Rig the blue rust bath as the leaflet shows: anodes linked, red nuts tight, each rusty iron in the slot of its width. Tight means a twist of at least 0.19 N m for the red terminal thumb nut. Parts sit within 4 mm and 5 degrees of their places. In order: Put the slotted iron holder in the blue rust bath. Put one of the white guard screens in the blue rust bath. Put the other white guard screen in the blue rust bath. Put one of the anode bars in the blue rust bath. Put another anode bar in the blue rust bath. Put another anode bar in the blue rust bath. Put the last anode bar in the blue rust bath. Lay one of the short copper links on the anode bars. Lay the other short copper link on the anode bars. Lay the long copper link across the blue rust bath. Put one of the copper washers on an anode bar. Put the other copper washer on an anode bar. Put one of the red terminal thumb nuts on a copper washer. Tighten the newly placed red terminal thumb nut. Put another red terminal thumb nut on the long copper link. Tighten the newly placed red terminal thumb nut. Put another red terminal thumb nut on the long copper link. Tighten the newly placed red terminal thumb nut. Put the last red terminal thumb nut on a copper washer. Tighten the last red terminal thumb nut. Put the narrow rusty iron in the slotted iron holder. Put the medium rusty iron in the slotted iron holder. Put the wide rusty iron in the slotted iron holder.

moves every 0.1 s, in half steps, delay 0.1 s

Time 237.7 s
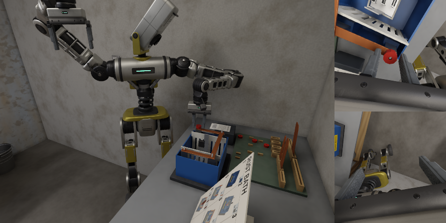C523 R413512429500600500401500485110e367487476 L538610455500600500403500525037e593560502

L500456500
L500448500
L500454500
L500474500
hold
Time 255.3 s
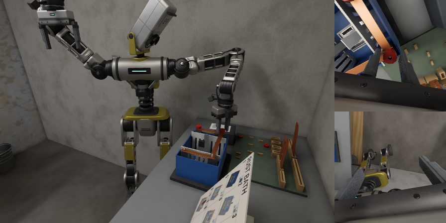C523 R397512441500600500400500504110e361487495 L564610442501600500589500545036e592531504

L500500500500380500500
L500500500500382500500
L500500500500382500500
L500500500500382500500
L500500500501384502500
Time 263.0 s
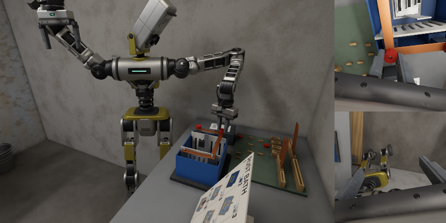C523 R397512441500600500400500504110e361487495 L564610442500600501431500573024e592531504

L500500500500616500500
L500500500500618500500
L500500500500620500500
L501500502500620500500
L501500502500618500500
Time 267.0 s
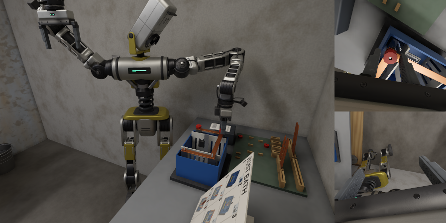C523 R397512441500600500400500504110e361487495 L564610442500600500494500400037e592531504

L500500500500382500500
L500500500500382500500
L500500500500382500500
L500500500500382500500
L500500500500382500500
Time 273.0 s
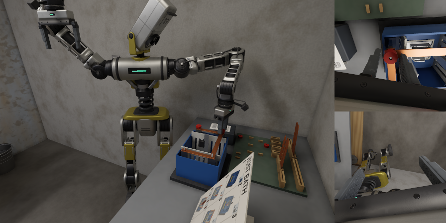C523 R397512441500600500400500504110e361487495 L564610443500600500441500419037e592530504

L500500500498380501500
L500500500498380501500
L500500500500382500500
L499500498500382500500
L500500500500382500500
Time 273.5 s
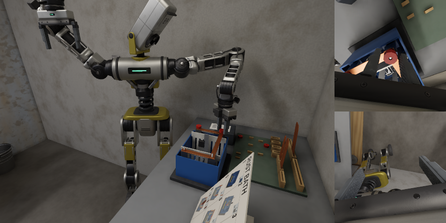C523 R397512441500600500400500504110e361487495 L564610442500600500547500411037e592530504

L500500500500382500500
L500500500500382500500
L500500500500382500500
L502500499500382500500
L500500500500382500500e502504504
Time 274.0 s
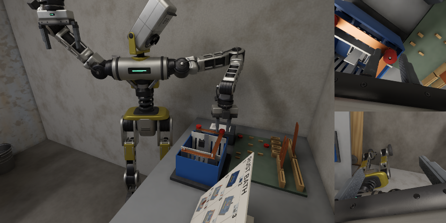C523 R397512441500600500400500504110e361487495 L564610442500600500600500502037e592530504

L500500500500380500500
L500500500500380500500
L500500500500382500500
L500500500500382500500
L500500500500382500500
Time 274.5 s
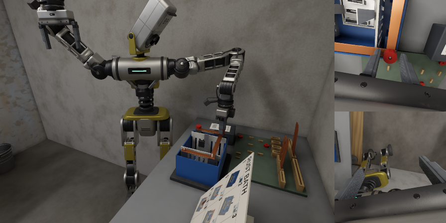C523 R397512441500600500400500504110e361487495 L564610442500600500542500591037e592531504

L501500502500382500500
L500500500500384500500
L500500500500396500500
L500500500500414500463e502506504
L500500500500450500500
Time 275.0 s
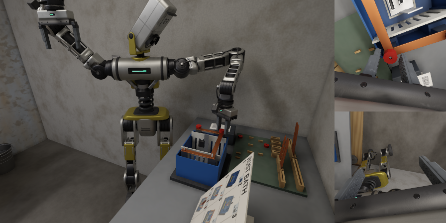C523 R397512441500600500400500504110e361487495 L564610442500600500443500582031e592530504

hold
L500500500500498500500
hold
hold
L500500500500548500500
L500500500500596500500
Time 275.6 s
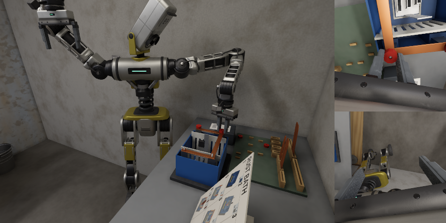C523 R397512441500600500400500504110e361487495 L564610443500600500432500573024e592531504

L500500500500612500500
L500500500500612500500
L500500500500614500500
L500500500500614500500
L500500500502614499500
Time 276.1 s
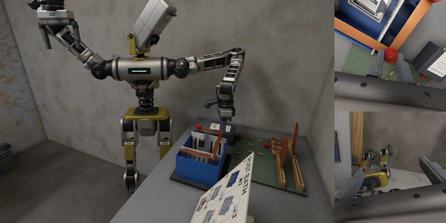C523 R397512441500600500400500504110e361487495 L564610442501600500524500597024e592531504

L501500502502614499500
L501500502500614500500
L501500502500614500500
L501500502502614499500
L501500502502614499500e502506499
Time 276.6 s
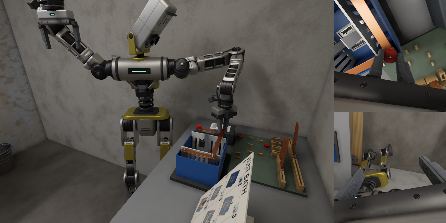C523 R397512441500600500400500504110e361487495 L564610442500600499597500526024e592530504

L501500502502612499500
L501500502499612498500
L503500501499614498500
L503502501501614497500
L503500501501614497500
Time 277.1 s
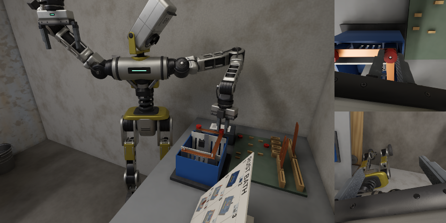C523 R397512441500600500400500504110e361487495 L564610442500600499570500428024e592530504

L503500501500614500500
L503502501500614500500
L503502501500614500500
L504502500500614500500e501508502
L504502498500610500500
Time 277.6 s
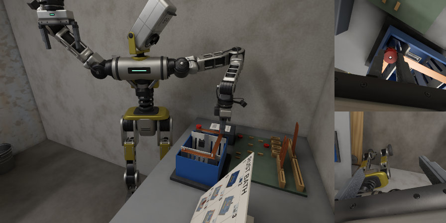C523 R397512441500600500400500504110e361487495 L564610442499600500471500404024e592530504

L504502498499590498500
L503502501499564498500
L503500501500536500500
L503500501500514500500
hold
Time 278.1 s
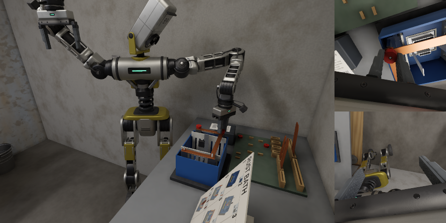C523 R397512441500600500400500504110e361487495 L564610442499600500416499445024e592531504

hold
L502500499500524500500
L502500499499542498500
L503500501499534498500
hold
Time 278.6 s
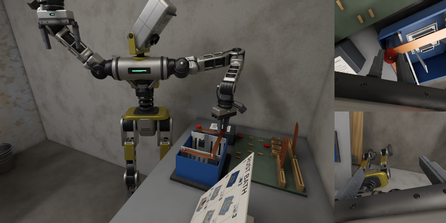C523 R397512441500600500400500504110e361487495 L564610442499600500409500458024e593531504

L503500501500506500500
hold
hold
L503500501500504500513
hold
hold
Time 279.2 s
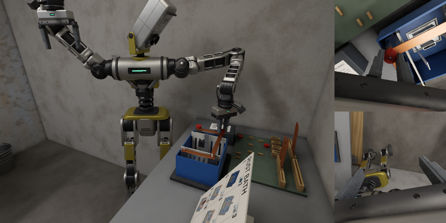C523 R397512441500600500400500504110e361487495 L564610442499600500407499464026e592531504

hold
L499498498500500500500
L499478498
L501458502500498500505
L505452511500488500500
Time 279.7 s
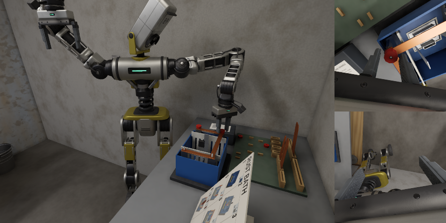C523 R397512441500600500400500504110e361487495 L564609442499600500406500465037e592530505

L509460520500474500500
L513476525500456500500
L514492527500442500500
L516502530500436500500
L516508532501436502500
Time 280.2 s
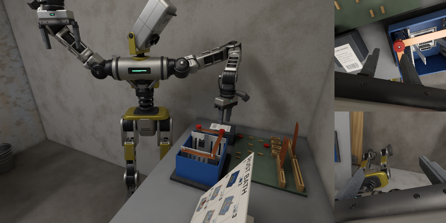C523 R397512441500600500400500504110e361487495 L567600448500600500422500438042e590522512

L517510534500438500500
L518510536500438500500
L518508536500436500500
L519508533500436500500e485484524
L521510532500438500500
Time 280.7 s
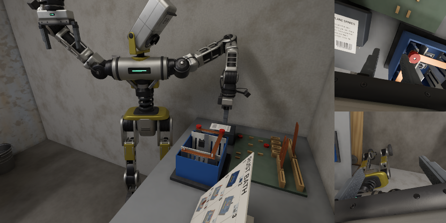C523 R397512441500600500400500504110e361487495 L572602457500600499471499404042e585513519

L521510532500438500500
L520508530500438500500
L522508530500436500500
L524510529500436500500
L526510528500438500500
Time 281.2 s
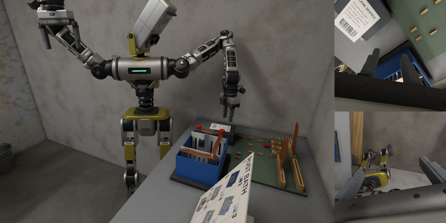C523 R397512441500600500400500504110e361487495 L577605465500600499530499405042e581509525

L527510525500438500500
L528508525500436500500
L528508525501436502500
L530510524501438502500
L531510521500438500500
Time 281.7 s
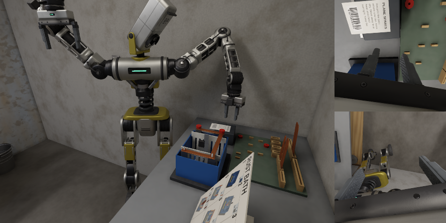C523 R397512441500600500400500504110e361487495 L584607473500600499579500439042e578505527

L531510521502438499500
L532508518502438499500e498498501
L532508518500438500500
L531510517500436500500
L533512516500436500500
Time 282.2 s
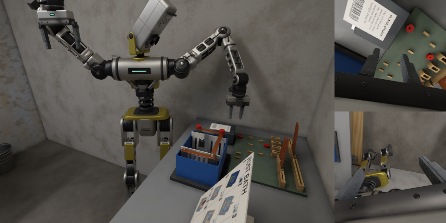C523 R397512441500600500400500504110e361487495 L593610478500600500600500494042e577504527

L531514515500438500500
L528516514500438500500
L525516513502438499500
L525520513502438499500e511506484
L525526513499442498500e512512488
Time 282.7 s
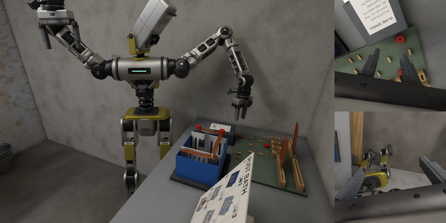C523 R397512441500600500400500504110e361487495 L601614482500600500586500551042e578504523

L525538513499452498500
L524564514500472500500
L521586508
L513582505
L503560503
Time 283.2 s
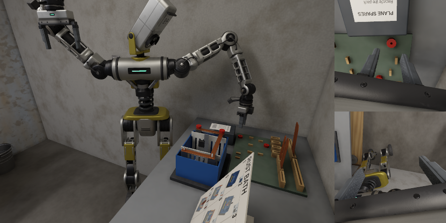C523 R397512441500600500400500504110e361487495 L607628485500600500563500578042e585513517

L501530502
L500508500
L500500500
hold
L500502500
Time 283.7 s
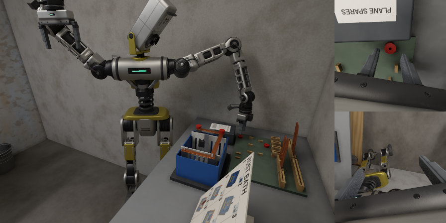C523 R397512441500600500400500504110e361487495 L608637486500600500563500578042e588518514

L499516498
L499530498
L499536498
L500534500
L500526500
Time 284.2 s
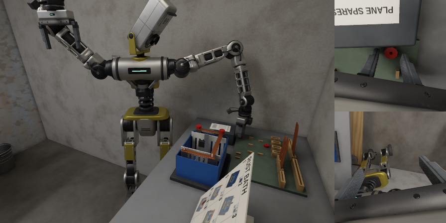C523 R397512441500600500400500504110e361487495 L608643485500600500563500577042e590522511

L500518500
hold
L500502500500498500500
L500500500500498500460
L500500500500500500460
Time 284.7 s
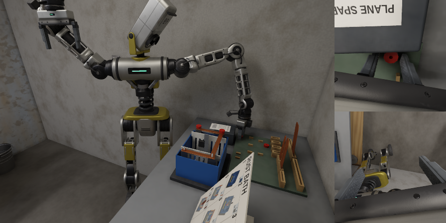C523 R397512441500600500400500504110e361487495 L608646485500600500563500578042e591525509

L500500500500500500467
hold
L500498500
L500482500
L500466500
L500460500
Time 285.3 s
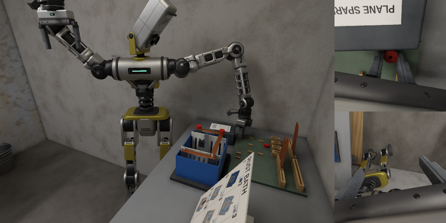C523 R397512441500600500400500504110e361487495 L608644485500600500563500578025e591524510

L500464500
L500478500
hold
hold
hold
L500474491e493486514
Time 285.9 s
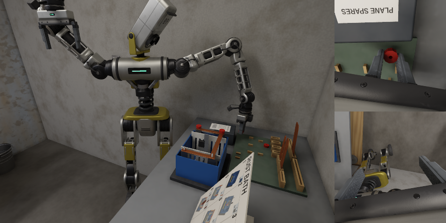C523 R397512441500600500400500504110e361487495 L608638486500600500563500578025e588519513

L498450477e487474521
L494446448496498502500
L488456420493496503500
L490462404490494502500
L488468400490494502500
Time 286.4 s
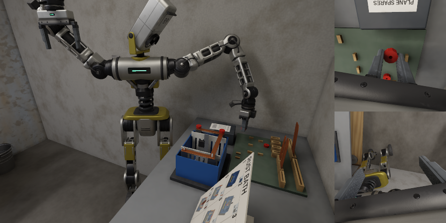C523 R397512441500600500400500504110e361487495 L607627475499600497561503579025e587515515

L488470398490496502500
L487470396492496501500
L483470398492494501500
L478468400490494502500
L470468404490496502500e513538479
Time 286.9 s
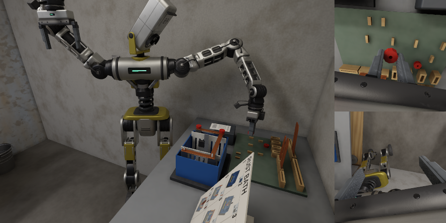C523 R397512441500600500400500504110e361487495 L603618447498599489557510581025e589520508

L461466408490496502500
L452466412493494503500
L443466420498494501500
L433468429504494500500
L428468436508494499500
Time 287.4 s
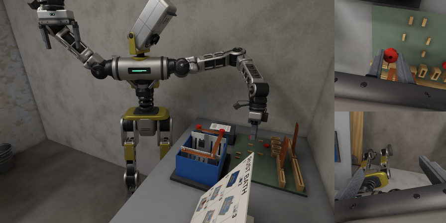C523 R397512441500600500400500504110e361487495 L592609422497598483553516583025e593532500

L423468445508494499500
L417468451508496499500
L411468458510496498500
L409470462510494498500
L408470464510496498500e457532414
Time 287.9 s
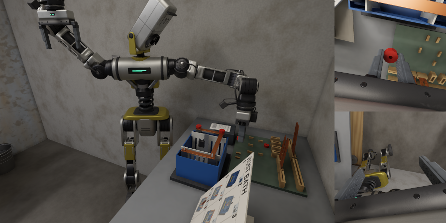C523 R397512441500600500400500504110e361487495 L571600408499600490549509587025e589559481

L408472464509496500500e461498417
L409478464509496500500e461484421
L416488468509496500500e460480430
L442512478506496499500e476484460
L472532491
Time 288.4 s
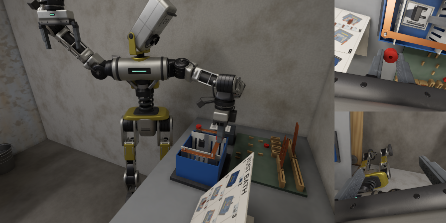C523 R397512441500600500400500504110e361487495 L546594398500600499545500589025e578561459

L492528497
hold
L500502500
hold
hold
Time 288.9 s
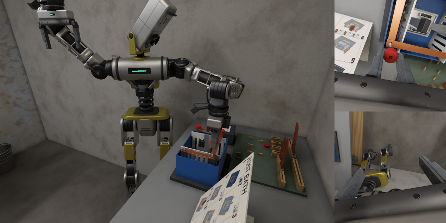C523 R397512441500600500400500504110e361487495 L542599396500600500544500590025e576561457

hold
L500518500499500498500
L500534500
L500538500
L502532499
L500518500
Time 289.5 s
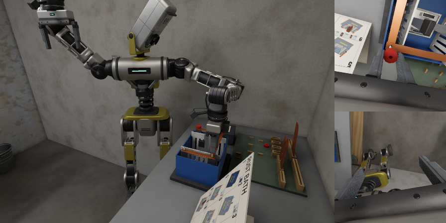C523 R397512441500600500400500504110e361487495 L542604396501600500544499590025e576563458

L500506500
hold
hold
L500504500
L500508500
L500512500
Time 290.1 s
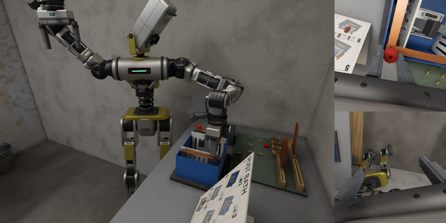C523 R397512441500600500400500504110e361487495 L543607396501600500544500590025e576563459

L500512500
hold
hold
hold
L500504500
L500508500500508500500
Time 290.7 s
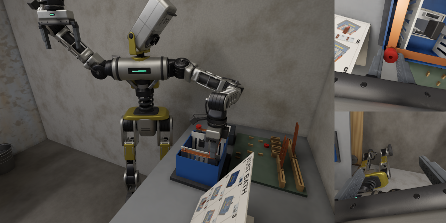C523 R397512441500600500400500504110e361487495 L542609396501600500544500590025e576564459

L500506500500548500500
L499502498500590500500
L497502499499610498500
L497502499498614501500
L497502499500614500500
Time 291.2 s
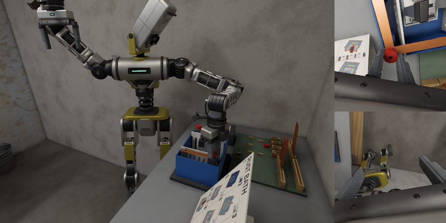C523 R397512441500600500400500504110e361487495 L542610396501600499585500553025e577563459

L497502499500614500500
L496502502500616500500
L496502502500616500500
L497502503500616500500
L497502503500614500500
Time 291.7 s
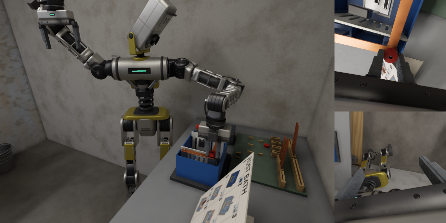C523 R397512441500600500400500504110e361487495 L541610396500600499587500450025e577562459

L500502504500614500500
L500502504500616500500
L500502504500616500500
L502502504500614500500
L502502504502614499500
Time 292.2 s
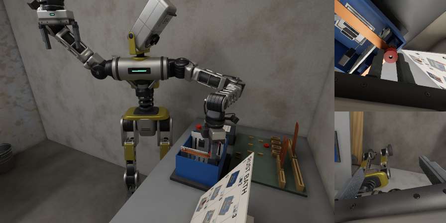C523 R397512441500600500400500504110e361487495 L541610397499600500497500400025e578560459

L502502504502614499500
L503502503500614500500
L503502503500616500500
L505502502502616499500
L505502502502610499500
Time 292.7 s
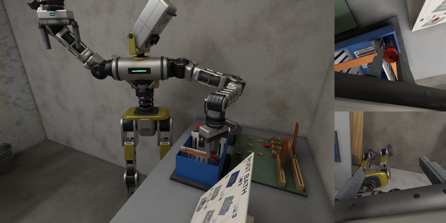C523 R397512441500600500400500504110e361487495 L541610398500600500411500455025e578559459

L504502500500588500500
L503502501500562500500
L503502501500534500500
L501502502502512499512
hold
